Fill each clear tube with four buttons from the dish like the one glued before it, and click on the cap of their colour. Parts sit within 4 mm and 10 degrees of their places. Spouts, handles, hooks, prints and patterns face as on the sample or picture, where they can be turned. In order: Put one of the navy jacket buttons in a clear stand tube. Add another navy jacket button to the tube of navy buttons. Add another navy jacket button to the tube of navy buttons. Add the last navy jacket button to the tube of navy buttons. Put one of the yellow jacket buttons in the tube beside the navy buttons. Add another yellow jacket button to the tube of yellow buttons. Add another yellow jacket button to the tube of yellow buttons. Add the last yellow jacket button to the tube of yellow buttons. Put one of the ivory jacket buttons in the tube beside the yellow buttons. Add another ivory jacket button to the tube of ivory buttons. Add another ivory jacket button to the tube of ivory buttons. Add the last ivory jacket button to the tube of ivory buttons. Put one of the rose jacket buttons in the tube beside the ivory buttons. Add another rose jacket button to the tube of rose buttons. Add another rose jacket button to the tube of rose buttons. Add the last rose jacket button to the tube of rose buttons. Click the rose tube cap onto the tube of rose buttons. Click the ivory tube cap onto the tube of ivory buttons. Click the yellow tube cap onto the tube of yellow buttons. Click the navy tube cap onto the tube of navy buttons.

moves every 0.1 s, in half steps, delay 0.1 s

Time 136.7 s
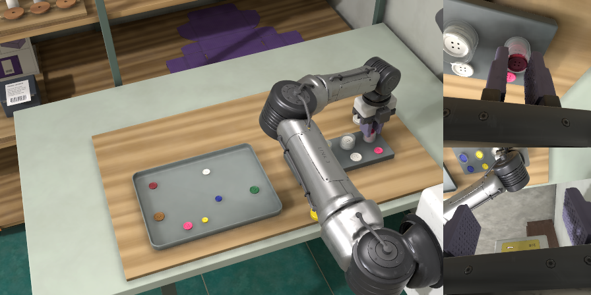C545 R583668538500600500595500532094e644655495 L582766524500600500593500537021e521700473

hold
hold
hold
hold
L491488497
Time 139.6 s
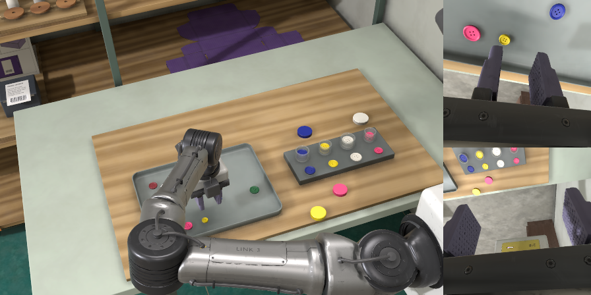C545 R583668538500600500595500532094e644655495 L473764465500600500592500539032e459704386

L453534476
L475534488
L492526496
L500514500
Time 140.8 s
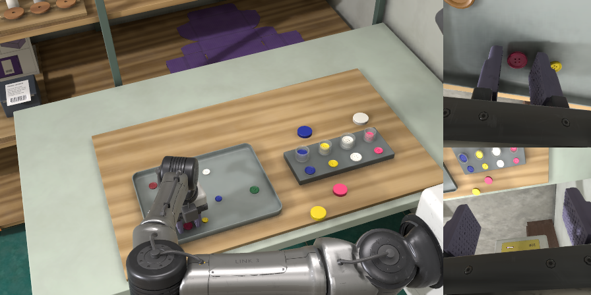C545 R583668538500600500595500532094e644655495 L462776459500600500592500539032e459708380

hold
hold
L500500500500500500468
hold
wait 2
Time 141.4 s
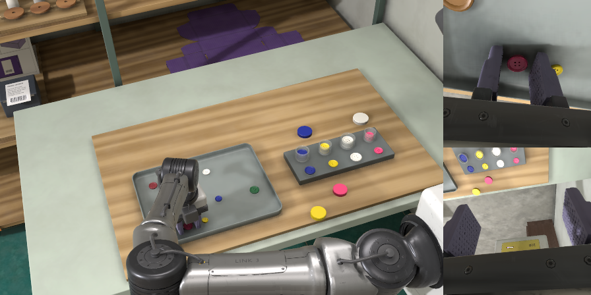C545 R583668538500600500595500532094e644655495 L462777459500600500592500539032e459709381

hold
hold
hold
hold
L500480500500502500500
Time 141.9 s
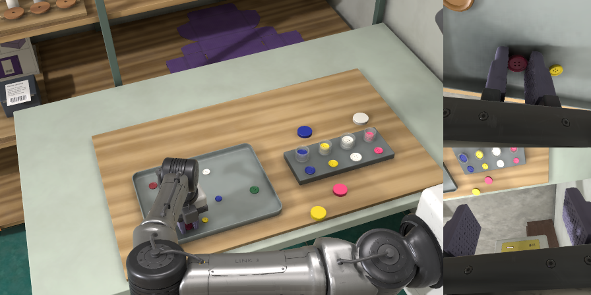C545 R583668538500600500595500532094e644655495 L462777459500600500592500539021e459709381

L505460504
L524442515500504500500
L548434526500504500500e501474523
L574448540500506500500
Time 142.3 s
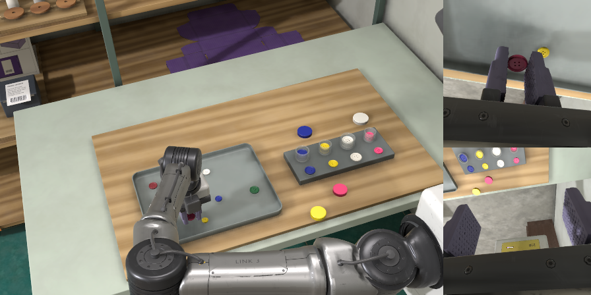C545 R583668538500600500595500532094e644655495 L466768461500600500593500537021e459707380

L590470549500506500500
L597488553500504500500
L600494554502504499500e511474582
L599498552501506497500e516474585
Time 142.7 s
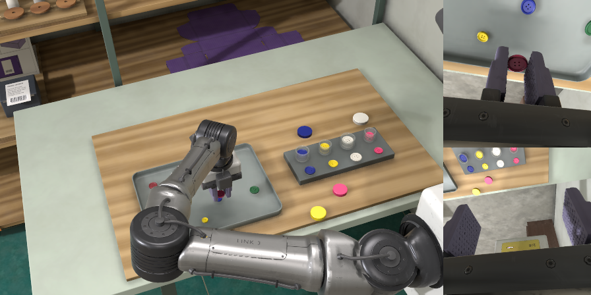C545 R583668538500600500595500532094e644655495 L482762470499600500594501534021e459702393

L597498553499506498500e522478591
L599500552500506500500e527480592
L599498552
L597498553500504500500
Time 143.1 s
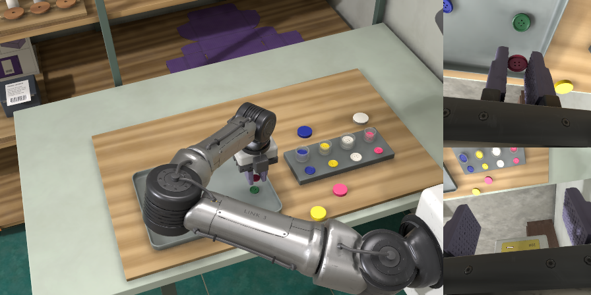C545 R583668538500600500595500532094e644655495 L507761483499600500595501530021e464696413

L597500553499506498500
L599500552502506499500e553488592
L597498553502506499500
L597498553
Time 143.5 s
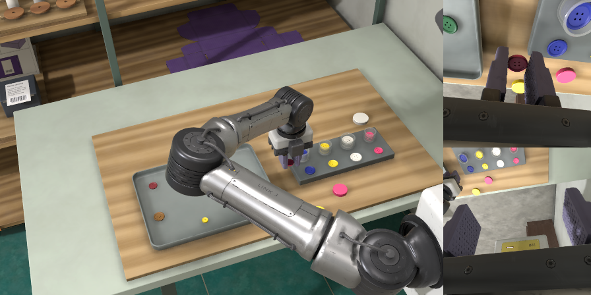C545 R583668538500600500595500532094e644655495 L528761495500600500596500526021e474694433

L599500552500504500500
L599498552502506499500e572496577
L597498553502506499500e575496570
L597498553500506500500e580504567
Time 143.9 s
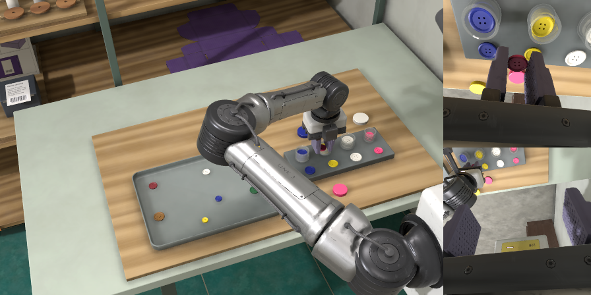C545 R583668538500600500595500532094e644655495 L550761506500600500597500523021e489693451

L597500553500506500500e585510564
L596502551e588506557
L591504548502504499500
L574510540502506499500
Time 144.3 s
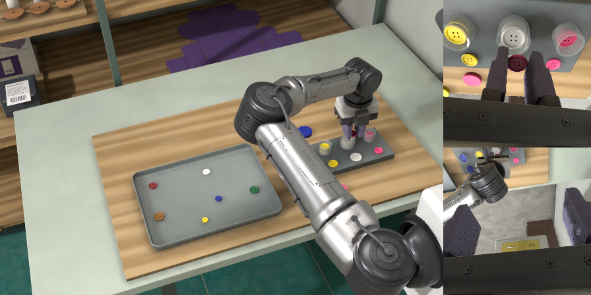C545 R583668538500600500595500532094e644655495 L568761516500600499598500520021e508694466

L556516530500506500500
L531518518
L515518509502502499500
L504516502502502499500
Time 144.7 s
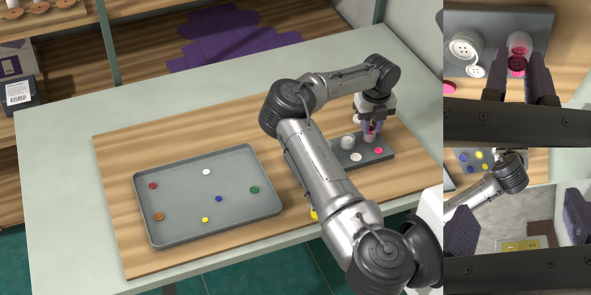C545 R583668538500600500595500532094e644655495 L581764523500600500599500516021e520698472

L500510500
hold
L498502501
hold
L500500500
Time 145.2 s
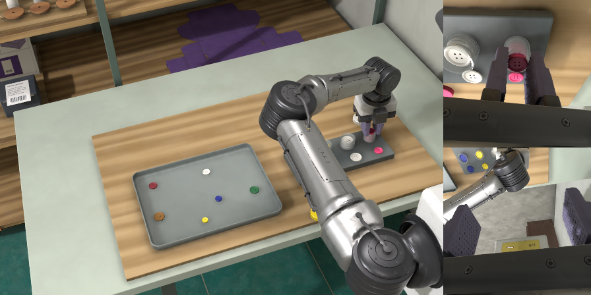C545 R583668538500600500595500532094e644655495 L582766524500600500599500515021e521700473

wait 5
L502500499500500500511
hold
hold
hold
hold
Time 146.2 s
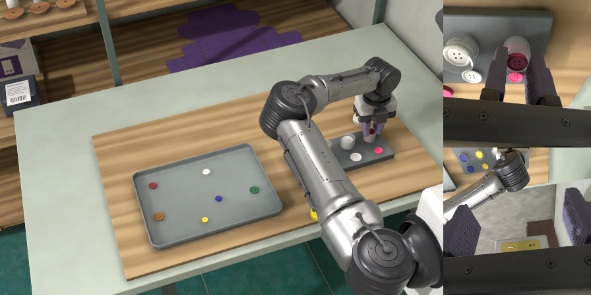C545 R583668538500600500595500532094e644655495 L582766523500600500599500515027e521700473

hold
hold
hold
L494488492500498500513
L487478480
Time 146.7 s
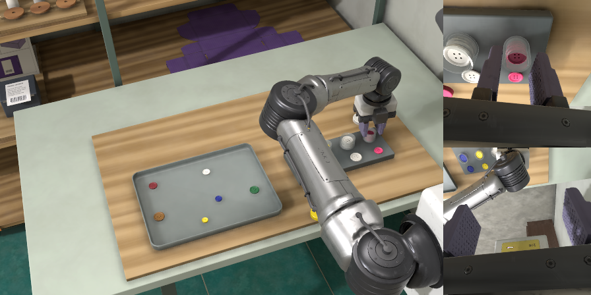C545 R583668538500600500595500532094e644655495 L582766523500600500599500515032e521700473

L472478458500496500500e461474480
L460488435498492501500e444470470
L450496420498492501500
L447502415500494500500
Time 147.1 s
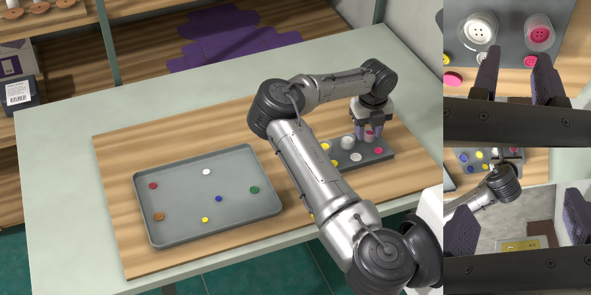C545 R583668538500600500595500532094e644655495 L577762515500600500598500519041e513695468

L445504414500494500500
L447508413500492500500
L452514419500492500500e440494453
L456522426497492499500e451498458
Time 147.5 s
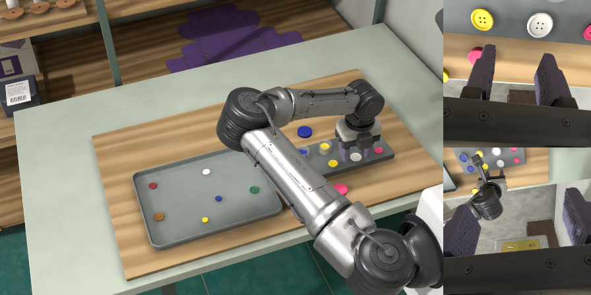C545 R583668538500600500595500532094e644655495 L565763496500600501597500524045e497692458

L465530444497494499500
L476536463
L489532483
L498524494
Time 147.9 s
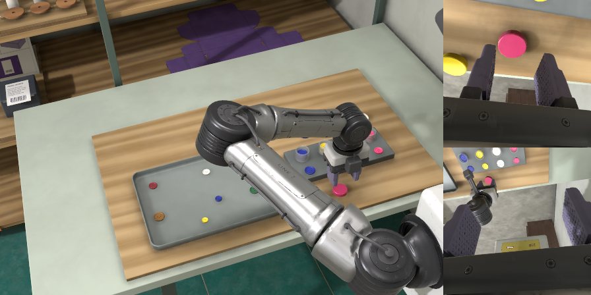C545 R583668538500600500595500532094e644655495 L558768484500600500596500528045e488694451

L500512500
L500504500500498500500
hold
hold
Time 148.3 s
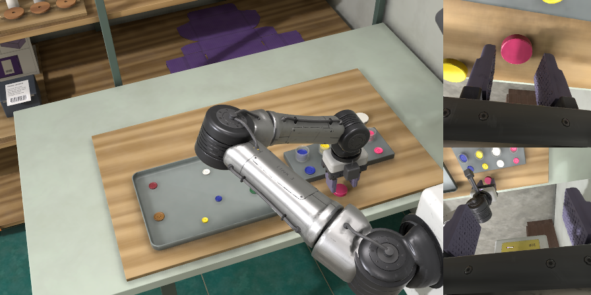C545 R583668538500600500595500532094e644655495 L557772483500600500596500528045e488696451

L500514500
L500528500
L500530500
L500522500
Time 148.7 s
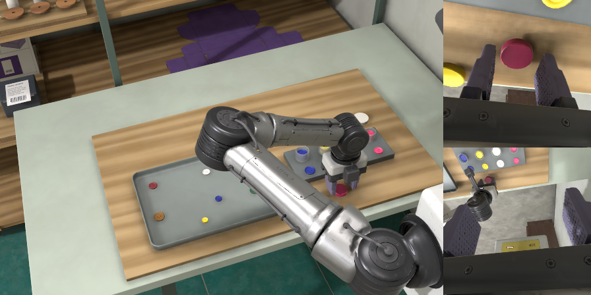C545 R583668538500600500595500532094e644655495 L557775483500600500596500529045e488698452

L500512500
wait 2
L500500500500500500460
L500500500500500500460
L500500500500500500460
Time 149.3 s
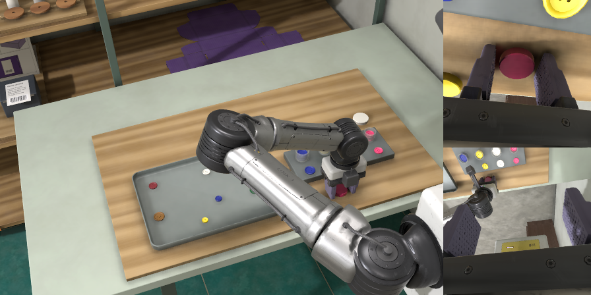C545 R583668538500600500595500532094e644655495 L557778483500600500596500529045e488700452

hold
L500498500500500500460
hold
hold
